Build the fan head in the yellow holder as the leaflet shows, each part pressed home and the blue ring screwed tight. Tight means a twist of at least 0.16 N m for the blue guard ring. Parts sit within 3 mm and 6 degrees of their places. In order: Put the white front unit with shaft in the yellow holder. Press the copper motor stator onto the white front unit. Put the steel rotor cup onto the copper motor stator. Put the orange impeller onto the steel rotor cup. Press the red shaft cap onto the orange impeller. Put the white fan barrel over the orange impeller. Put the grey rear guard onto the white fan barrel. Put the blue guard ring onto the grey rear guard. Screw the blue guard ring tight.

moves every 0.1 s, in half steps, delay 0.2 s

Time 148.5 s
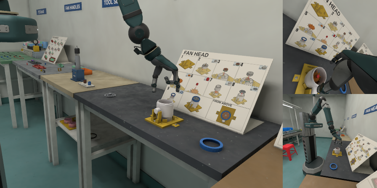C517 R529554454502600493598499517050t515502624i515591625m506543574e458424446

R457506551513506495500t500510500i500488500
R444506562518506495500t500510500i500488500
R435508570521508494500t500509500i500490500
R427510573524508495500t500509500
R424512571524508495500t500502499i500496499
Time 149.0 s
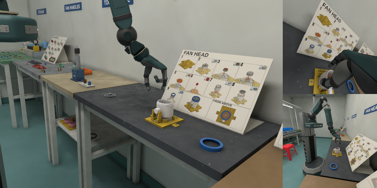C517 R517555468507600506599492511022t515520624i515571625m506543574e457422453

R424514570526508496500t501512497i502485496m500500498
R423516568529508498500t500503499i500496499m500501500
R423518568529508498500t501514497i502488497m500500498
R426522569532506499500t500500501i500502501m500500501
R429528572532506501500t501509498i501492498m500500498
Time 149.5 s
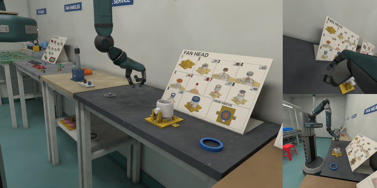C517 R497559487512595529599487501007t516530623i516561623m506544573e456426465

R433532572533504502500t499492502i498510502m500500502
R438536573536504504500i498509502
R439540575536504505500m500500502
R440540574535502508500
R441540570535500508500
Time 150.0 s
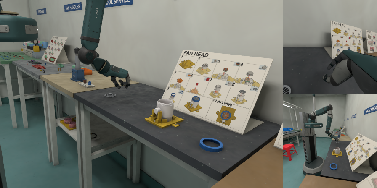C517 R481566505512583554599490494011t515528624i515565625m506544574e455437478

R449534558531500508500i500501500
R459528545524500506500
R471518530515498505500
R482512520510498503500
R489506511505500502500
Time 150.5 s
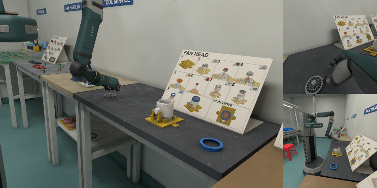C517 R468575521507566574600498492015t515526624i515568625m506544574e450456494

R494502507503500501500
hold
hold
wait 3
R498512511500498500500
R495522526500494500500
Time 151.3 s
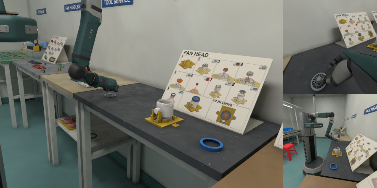C517 R466575523506564576600500492015t515526624i515568625m506544574e449458496

R492526531500494500500
R494524530500494500500
R494520524500496500500
R496514517500496500500
R497508510
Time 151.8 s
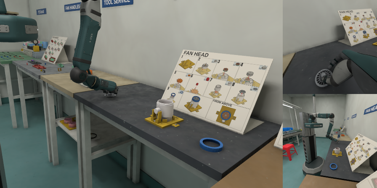C517 R465581529503564577600500497015t515526624i515568625m506544574e446463499

R498504505
R499502503
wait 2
Rt500504500i500496500
hold
Rt500504500
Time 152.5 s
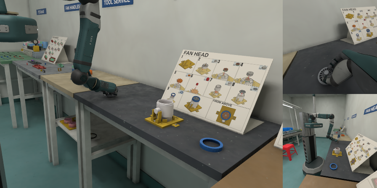C517 R464582531502564577600500498015t515526624i515567625m506544574e446464500

R501500502500500500500t499504500i500496500
Ri500496500
Rt499504500i500496500
Rt499504500i500496500
Rt500504500i501496500
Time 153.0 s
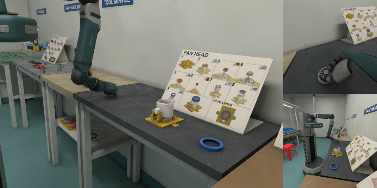C517 R465583532501564577600500498006t516531624i515562625m506544574e446464500

Rt500502499i501498499
Rt500505498i501494498m500500498
Rt500508497i501492497m500500497
Rt499505499i500495499m500500497
Rt499504499i500496499m500500497
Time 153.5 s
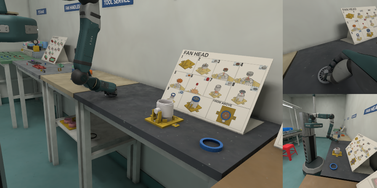C517 R465583532501564577600500498004t516533624i516560625m506544573e446464500

Rm500500497
Rt500504499m500500497
Rm500500497
hold
R500496500
R500488500
R500472500
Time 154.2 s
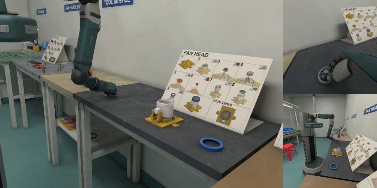C517 R465583532501564577600500498004t516533624i516560625m506544568e446464500

R500456500
R500450500
R498458501
R498470501
R500480500
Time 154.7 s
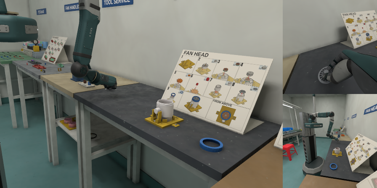C517 R465573531501564577600500498004t516533624i516560625m506544567e445456499

R500488500
R500492500
hold
hold
hold
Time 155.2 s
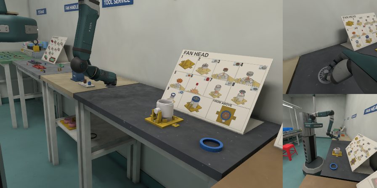C517 R465569532501564577600500498004t516533624i516560625m506544567e445451499

R507498491500502500500
R519496478500506500500
R533492462500512500500
R544490447500516500500
R555488432500522500500
R561486419500524500500
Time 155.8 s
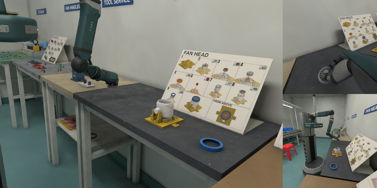C517 R468568527505564576600500494004t516533624i516560625m506544567e447450496

R561486413500526500500
R562486410500526500500t500505499i501495499m500500499
R565486411500526500500t500506498i501494498m500500498
R567486411500526500500t500507498i501493498m500500497
R567486412500526500500t501508497i501492497
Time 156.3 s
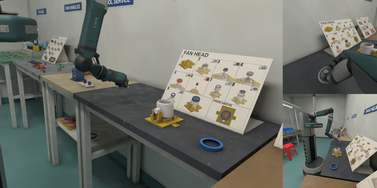C517 R484564506521564574596500472004t516533624i516560625m506544567e457446481

R569486416499524498500t501509497i501491497m500501498
R571486417499522498500t501510497m500501498
R573486417500522500500
R573486417500522500500t501509498i501492498
R572486415500522500500i501491497
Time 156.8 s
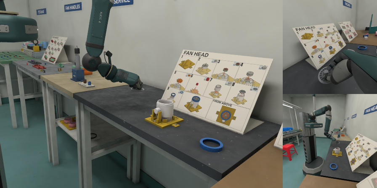C517 R502561484538564567587500451004t515533624i516559625m507545564e463442463

R567488412498520501500
R564490414498520501500
R552492423500516500500t501510497
R540494436499514498500
R525500454499510498500t501508498i501493498
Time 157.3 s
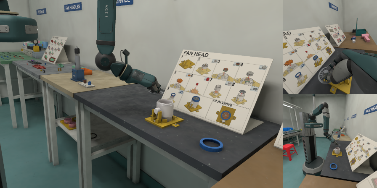C517 R521558462549564559576500436004t516533624i516559625m507545563e465439448

R515504471t501505499i501496499
R505506485t501504499i501497499m500499501
R502504493498502501500m500499502
Rt500504499i500496499m500499503
R499502498
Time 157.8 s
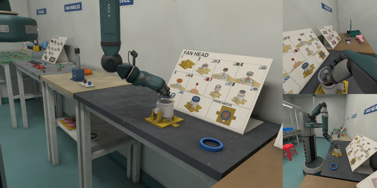C517 R528558452554564555571499430004t516533624i516560625m507545563e466439441

hold
R500500500500500500500
hold
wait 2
R500506500501502497500
R499512498503502497500
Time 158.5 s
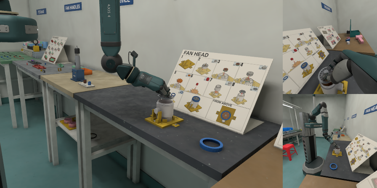C517 R528558451554564554571499430004t516533624i516560626m507544566e466440441

R500514500
R502512499
R500512500
R499510498
R500508500
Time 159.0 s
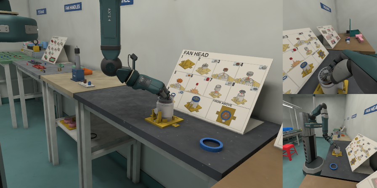C517 R528561451555563555571499429004t516533624i516560626m507544566e467444441

hold
R500502500
hold
hold
hold
